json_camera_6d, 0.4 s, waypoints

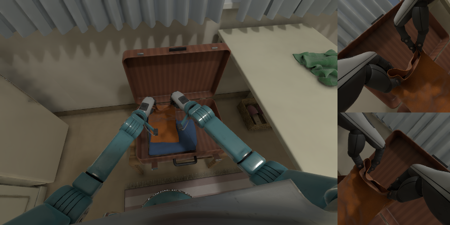R 21 -49 714, -24 11 96, -45 -89 -1, 0, tips 13 42 125, 21 50 125, 5 52 125. L -81 -28 719, 11 7 99, -20 98 -4, 0, tips 16 -42 123, 22 -55 125, 5 -53 124. Base. Head -10 58. Camera 1252, 0 -53 -85
{"right": {"position": [0.021, -0.049, 0.714], "rotation": [-0.860, 0.434, -0.269, -0.449, -0.894, -0.010], "gripper": 0.000, "thumb": [0.013, 0.042, 0.125], "index": [0.021, 0.050, 0.125], "middle": [0.005, 0.052, 0.125]}, "left": {"position": [-0.081, -0.028, 0.719], "rotation": [0.973, 0.193, -0.123, -0.200, 0.979, -0.043], "gripper": 0.000, "thumb": [0.016, -0.042, 0.123], "index": [0.022, -0.055, 0.125], "middle": [0.005, -0.053, 0.124]}, "base": [0.000, 0.000, 0.000], "head": [-0.173, 1.012]}

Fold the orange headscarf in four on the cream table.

{"right": {"position": [0.018, -0.053, 0.736], "rotation": [-0.860, 0.433, -0.272, -0.444, -0.896, -0.021], "gripper": 0.000, "thumb": [0.021, 0.082, 0.102], "index": [0.018, 0.022, 0.110], "middle": [0.005, 0.040, 0.118]}, "left": {"position": [-0.083, -0.031, 0.741], "rotation": [0.974, 0.194, -0.121, -0.200, 0.979, -0.041], "gripper": 0.000, "thumb": [0.020, -0.074, 0.104], "index": [0.019, -0.031, 0.112], "middle": [0.005, -0.043, 0.119]}, "base": [0.000, 0.000, 0.000], "head": [-0.173, 1.011]}
